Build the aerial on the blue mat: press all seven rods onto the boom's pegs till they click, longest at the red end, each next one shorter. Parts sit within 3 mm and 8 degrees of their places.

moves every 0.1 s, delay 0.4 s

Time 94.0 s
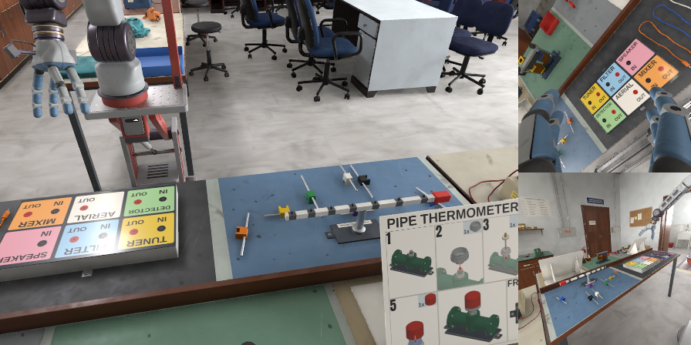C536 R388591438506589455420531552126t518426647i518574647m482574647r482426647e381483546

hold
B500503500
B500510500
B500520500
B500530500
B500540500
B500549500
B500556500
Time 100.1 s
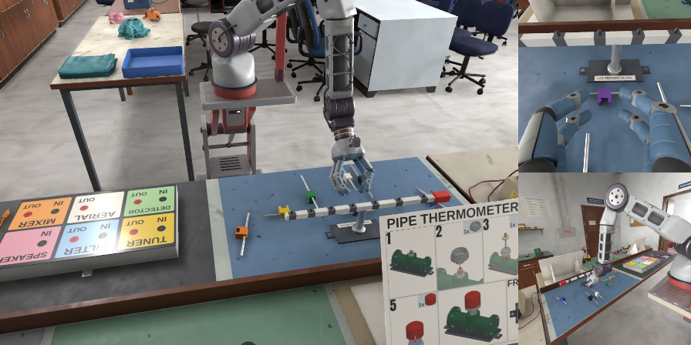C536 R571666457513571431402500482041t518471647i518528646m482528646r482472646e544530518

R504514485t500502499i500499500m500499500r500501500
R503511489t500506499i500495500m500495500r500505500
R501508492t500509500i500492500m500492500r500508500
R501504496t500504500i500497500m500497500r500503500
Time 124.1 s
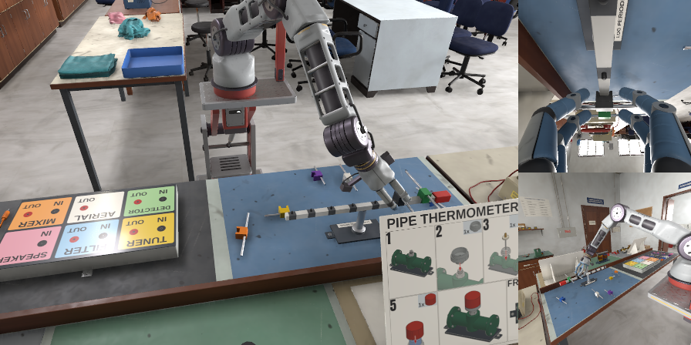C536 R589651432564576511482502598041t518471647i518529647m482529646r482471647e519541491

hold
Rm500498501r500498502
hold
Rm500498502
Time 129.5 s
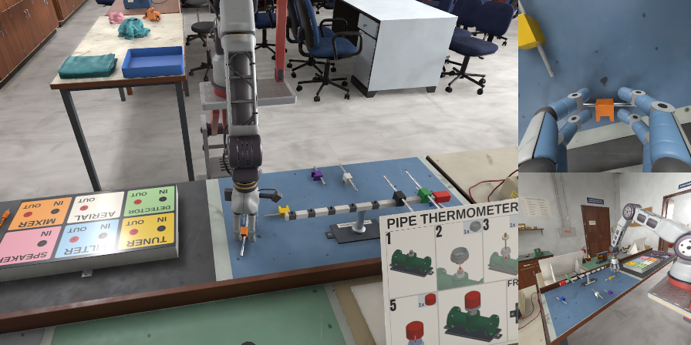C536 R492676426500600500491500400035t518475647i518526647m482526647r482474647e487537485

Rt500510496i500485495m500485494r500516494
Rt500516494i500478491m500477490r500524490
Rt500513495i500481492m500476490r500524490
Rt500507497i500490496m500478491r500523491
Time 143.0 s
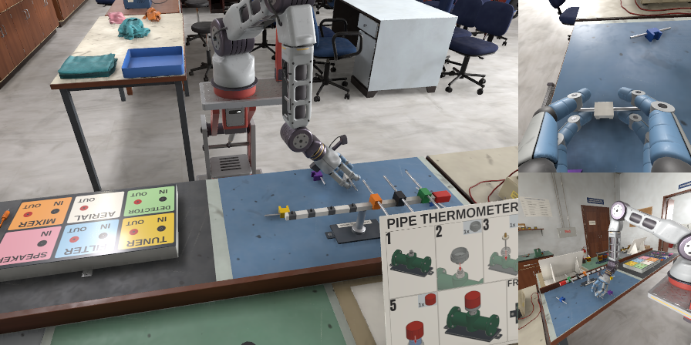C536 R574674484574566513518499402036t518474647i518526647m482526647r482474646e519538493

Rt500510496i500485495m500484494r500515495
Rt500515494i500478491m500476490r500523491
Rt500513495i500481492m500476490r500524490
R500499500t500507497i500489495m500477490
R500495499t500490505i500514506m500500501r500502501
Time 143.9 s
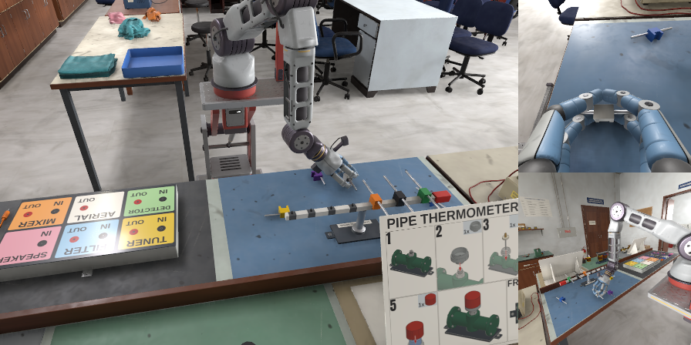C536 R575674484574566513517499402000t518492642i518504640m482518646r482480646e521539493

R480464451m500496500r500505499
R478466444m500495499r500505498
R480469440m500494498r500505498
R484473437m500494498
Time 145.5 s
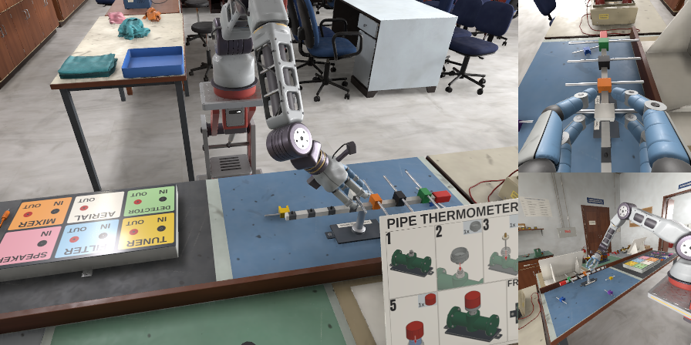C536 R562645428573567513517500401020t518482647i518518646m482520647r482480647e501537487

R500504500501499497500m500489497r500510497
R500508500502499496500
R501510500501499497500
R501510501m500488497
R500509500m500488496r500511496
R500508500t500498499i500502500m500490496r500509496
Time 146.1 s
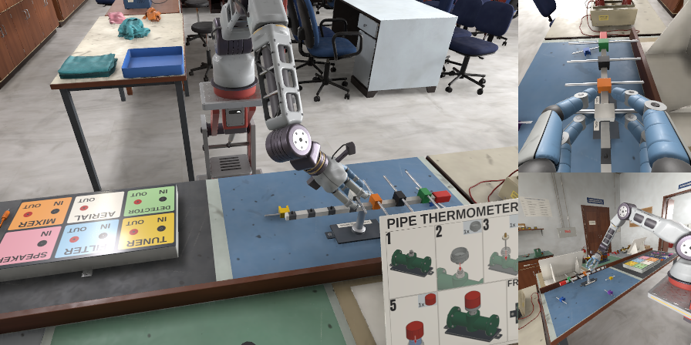C536 R562645428574565513518500402020t518482647i518518646m482520647r482480647e500538486

R500507500t500495500i500506500m500494496r500505497
R500504501t500492500i500509500m500498497r500501497
R500502500t500491500i500509500m500502498r500498498
Rm500504499r500496499
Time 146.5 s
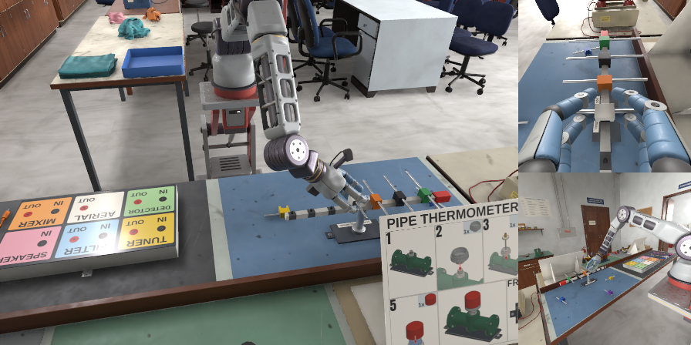C536 R563649428576563514518500402020t518482647i518518646m482520647r482480647e500542484

Rm500504499r500495500
Rm500506501r500494501
R499499500i500501500m500506502r500495502
R494496499
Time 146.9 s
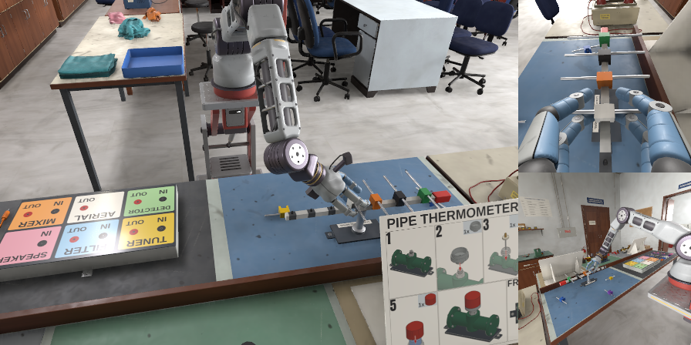C536 R563651428576563514518500402035t518474647i518525646m482521645r482479645e500543484

R489491497
R490487498
R496485499
R505486501
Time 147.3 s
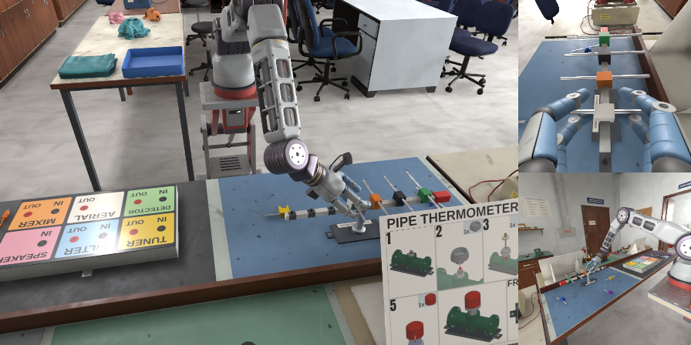C536 R563651428576563514518500402041t518471646i518528646m482527645r482473646e500543484

R510489502
R510497502
R506504501
R503509500
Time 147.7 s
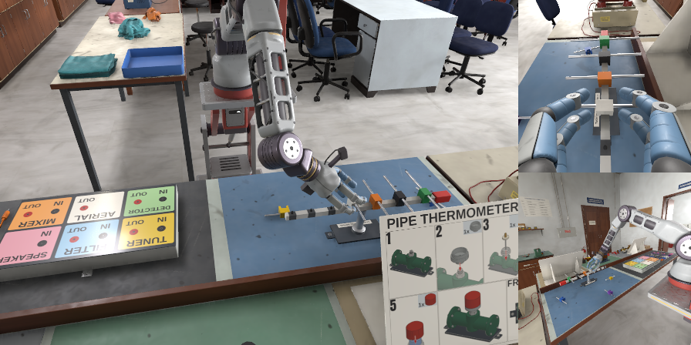C536 R559646427576563514518500402041t518471646i518529646m482529646r482471647e498540485

R501510500
R500511500
R500513501
R499513501m500502501
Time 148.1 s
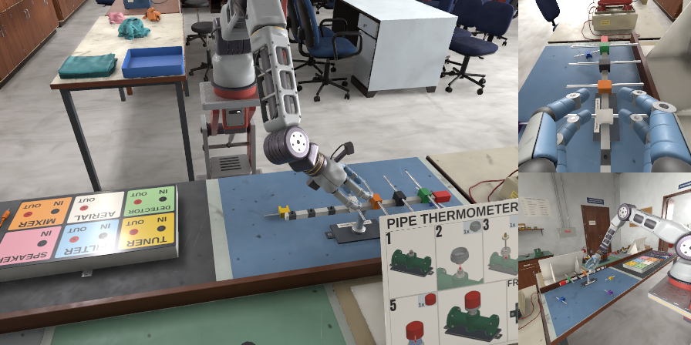C536 R563644428576563514518500402041t518471646i518529646m482529646r482471647e500539486

hold
Rm500503502
Rr500502501
R499511502m500504502r500503501
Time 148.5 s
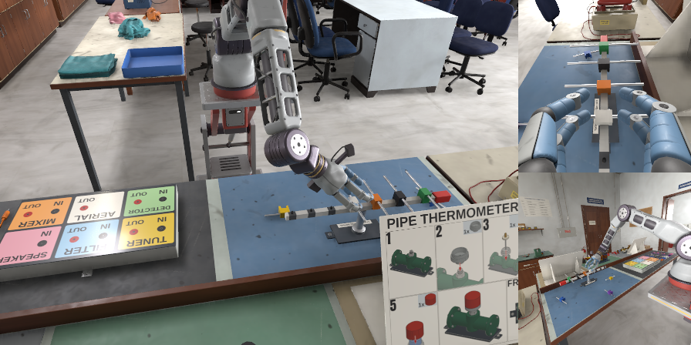C536 R563645427576563514518500402041t518471646i518529646m482527645r482470646e500540485

R499504502
R502495503m500505502
R516486508500498504500m500504502
R532479514498497509500m500502501
R547479520497495514500m500498499r500499499
R554483524496494518500
R559490526494493519500
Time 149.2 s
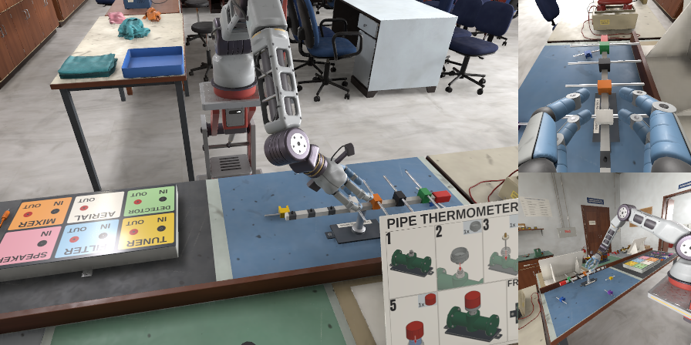C536 R563645428576563514518500402041t518471646i518529646m482530647r482472647e500539486

R560497527493493519500r500499500
R559507527493493520500
R558513527493493520500
R556520526493494519500
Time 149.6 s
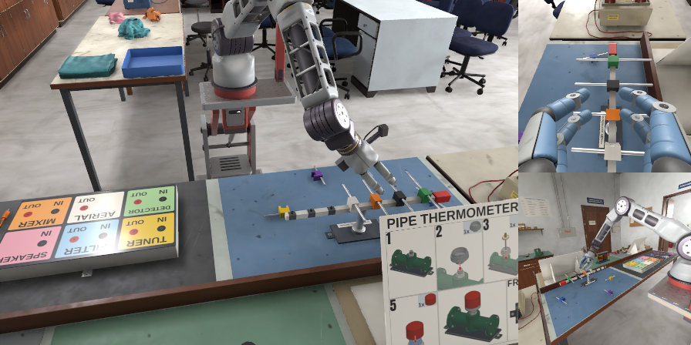C536 R580637436562577517525501403041t518471646i518529646m482530647r482472646e513531495

R554525525492494518500
R551531524492494516500
R547534522493494515500
R539537518494495513500
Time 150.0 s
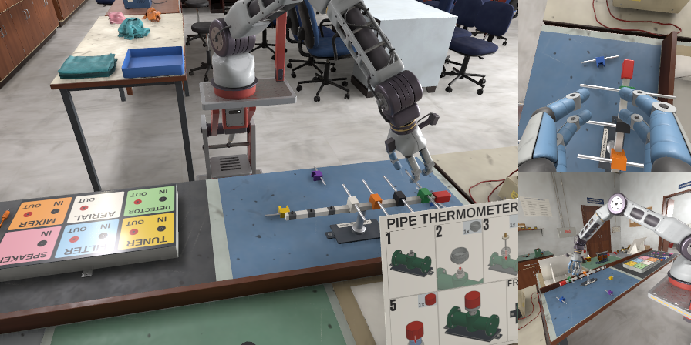C536 R604639447536592514535500406041t518471646i518529646m482529647r482471646e533534504

R531536515494496510500
R519528509496498506500
R510520504498499503500
R503512501
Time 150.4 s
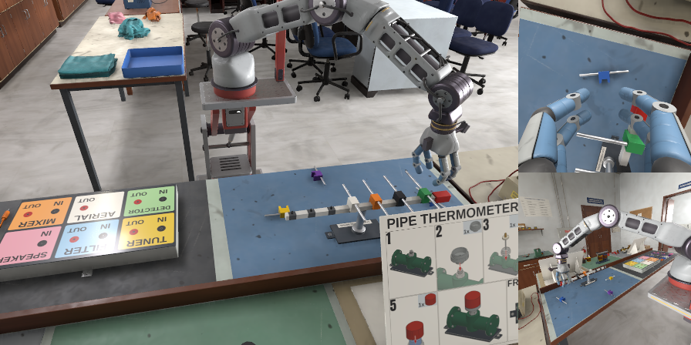C536 R625652457511599506543501410041t518471646i518529646m482529647r482471646e553552511

R501506501
R500502500
hold
hold
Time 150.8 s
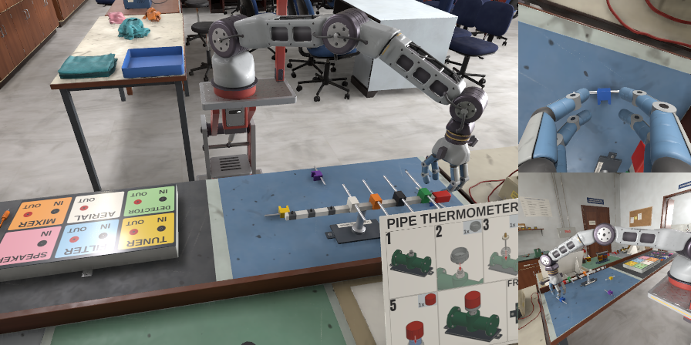C536 R634664461500600500546500411041t518471646i518529646m482529647r482471646e563570515

hold
hold
R500508500
R499517501
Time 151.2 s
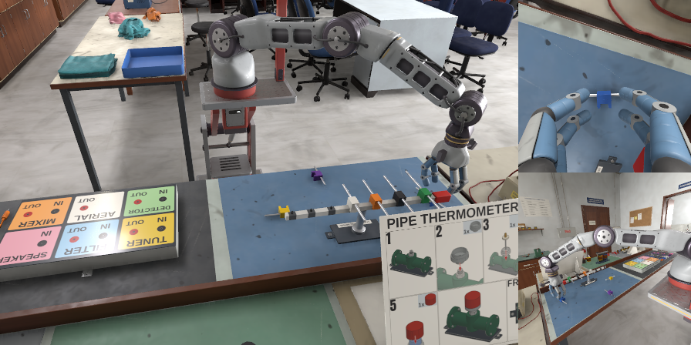C536 R634666461500600500546500411041t518471646i518529646m482529647r482471646e563571515

R499522501
R500520500t500501500i500499500m500498500r500501500
R500517500t500505500i500495500m500495500r500505500
R500511500t500508500i500492500m500491500r500508500
R500506500t500504500i500496500m500499500r500504500
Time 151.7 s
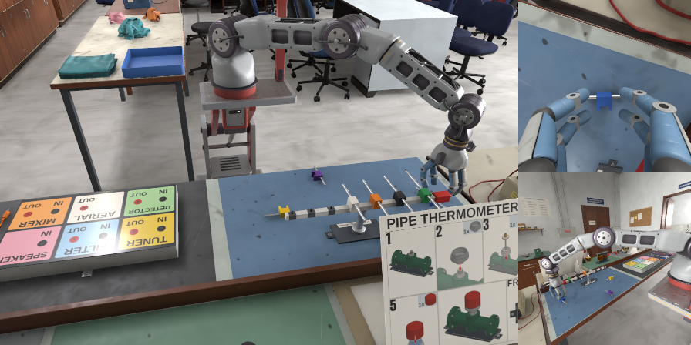C536 R634669461500600500546500411041t518471646i518529646m482529647r482471646e563573514

Rt500505499i500492498m500492498r500507498
Rt500501500i500499500m500498500r500501500
Rt500504500i500496500m500495500r500503500
Rt500501500i500499500m500498500
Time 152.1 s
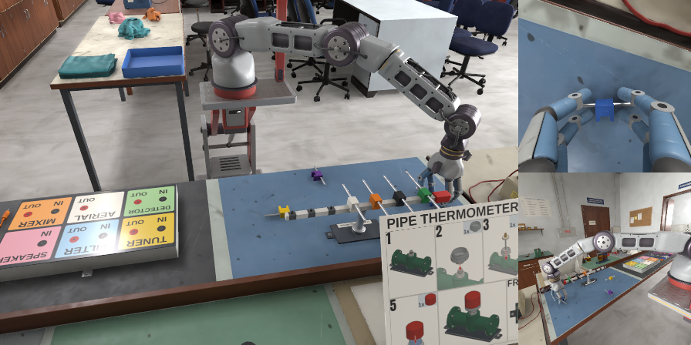C536 R634676461500600500546500411033t518476646i518525646m482525647r482475646e564578514

Rt500507498i500489497m500489496r500511497
Rt500512495i500481492m500480492r500520492
Rt500514494i500479491m500477490r500523490
R501498501500500499500t500509496i500487494
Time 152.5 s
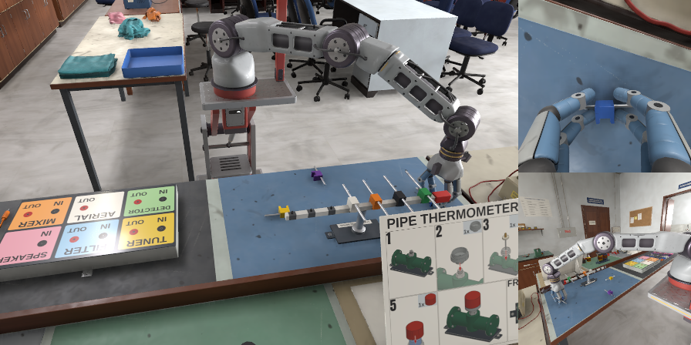C536 R634677461500600500546500411025t518479646i518521646m482521646r482478646e564579514

R501496503501501497500t500503498i500495498m500479491r500521491
R502493508504503493500t500497502i500505503m500488496r500512496
R502492513507505488500t500490504i500514506m500498500r500502500
R501491518508506483500t500490504i500514505r500501500
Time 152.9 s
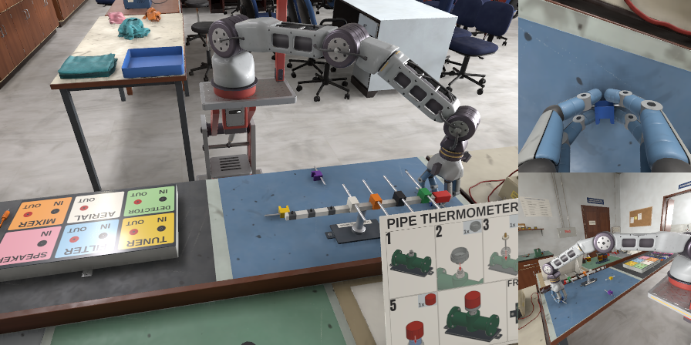C536 R634676461500600500546500411000t518491642i518504640m482519646r482481645e564579514

R499491521509508480500t500497500i500504501m500491497r500509497
R496491522509508479500t500508497i500490496m500483494r500517494
R493491521509508479500t500512495i500483493m500478491r500522491
R492491520507507480500i500486494m500478491r500522491
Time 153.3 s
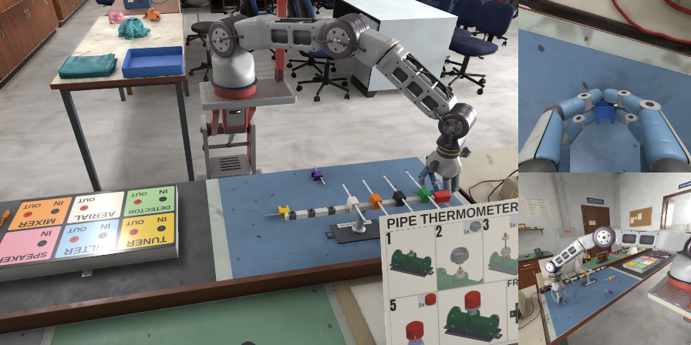C536 R635674464510599505543500410004t518488644i518508642m482520646r482480646e562570513

R491492517506507482500i500493497
R492494517506506483500t500491505i500514506m500499501r500501501
R491496515505506484500r500502501
R491498514504506485500m500498501r500502501
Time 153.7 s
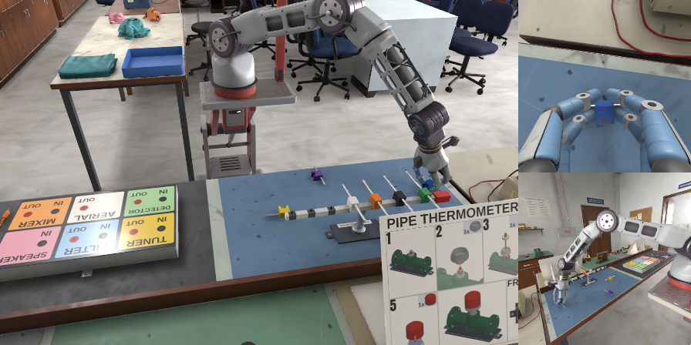C536 R635670474540591514533500405000t518490642i518506641m482519646r482481646e555552513

R492502512504505486500i500506502r500504500
R493507507503504489500m500496499r500504500
R494510503501502493500m500495499r500505500
R496508502500501496500r500505499
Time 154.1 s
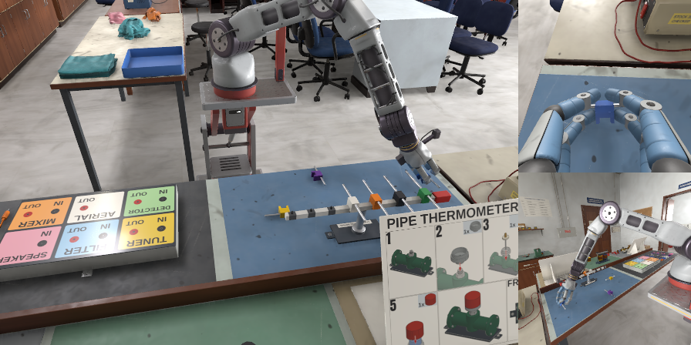C536 R632667480562577515523500403011t518485645i518512645m482521647r482479647e550545512

R499505501m500494498
R500502500r500506498
Rm500493498
R500500500r500506497
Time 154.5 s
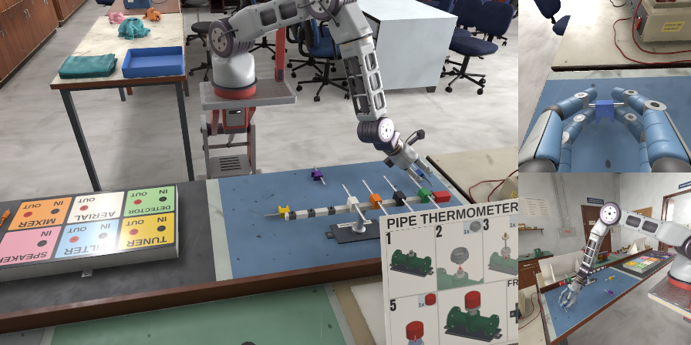C536 R630669484574566513518500402019t518482647i518518646m482521648r482480648e549546509

Rm500493498r500507497
hold
Rm500492497
Rr500508497
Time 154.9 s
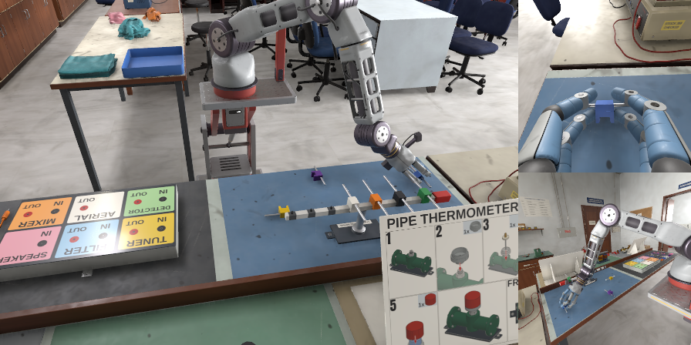C536 R629670484575564513517500401019t518482647i518518646m482520647r482480648e549547509

R497503500
R495507499m500492497
R492508498m500491497r500509497
R490507498t500498500i500502500m500493497r500507497
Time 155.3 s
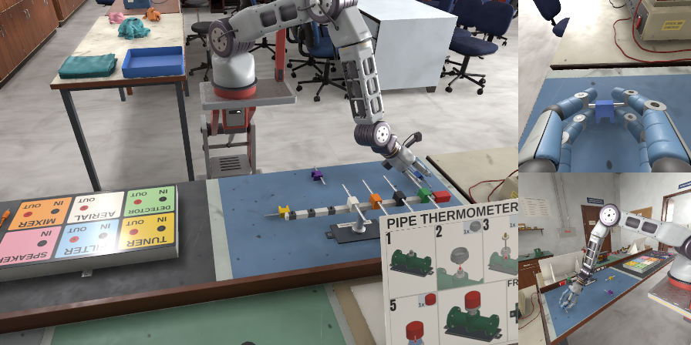C536 R629670484575564513517500401019t518482647i518518646m482520647r482480647e549547509

R492506499t500494500i500506500m500496498r500503498
R495505499t500491500i500509500m500501498r500499498
Rt500491500i500510500m500504498r500495499
Ri500507500m500506499r500494499
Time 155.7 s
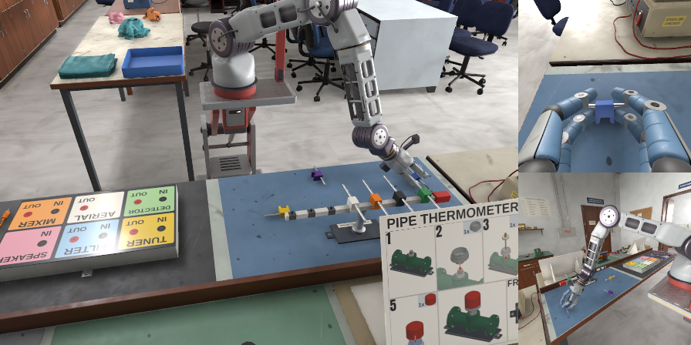C536 R628672483575564513517500402019t518482647i518518646m482520647r482480647e548548508

Rm500506500r500494500
Rm500505501r500495501
Rt500502500i500498500m500501502r500499502
R500500500500500501500t500506500i500494500m500496501r500504501
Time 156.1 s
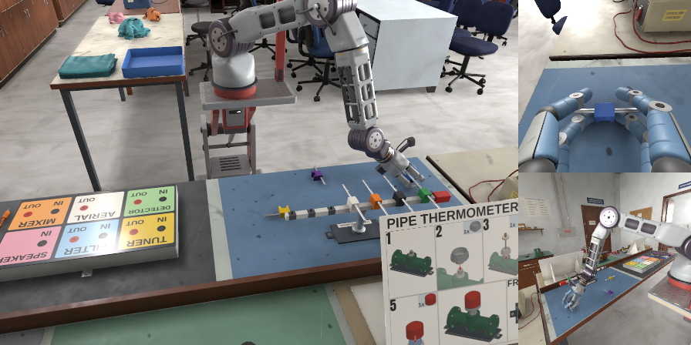C536 R625674483575564513517500401035t518474647i518525647m482522645r482478645e548549507

R500499500500500502500t500506500i500491500m500492501r500509501
Rt500505500i500495500m500495500r500505500
Rt500505500i500495500m500495500r500505500
Rt500503499i500497499m500497499r500503499
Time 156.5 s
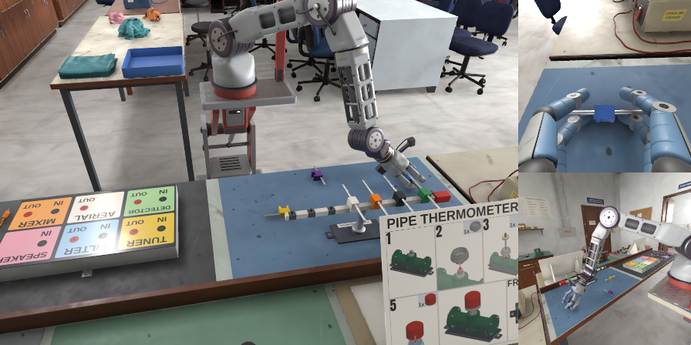C536 R625674483575564513517500401041t518472647i518529647m482527646r482472646e548549507

Rt500507498i500490497m500490497r500511497
Rt500511495i500482493m500481493r500519493
Rt500514494i500479491m500476490r500524490
R500499500
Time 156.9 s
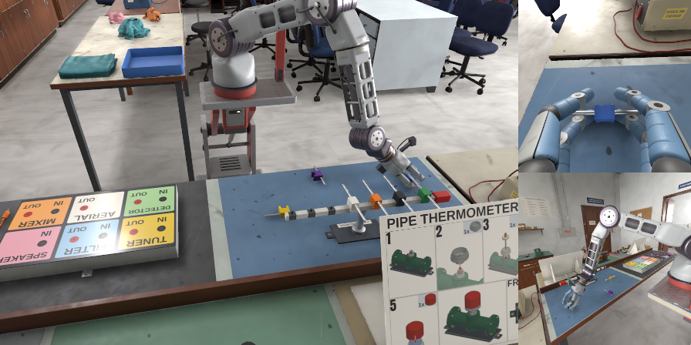C536 R625674483574566513517500401027t518479647i518522647m482522647r482479647e548548507

R499493500t500504499i500494498m500478491r500522491
R497484500t500491505i500515507m500499501r500501501
R491471497m500498501
R483459494i500513505
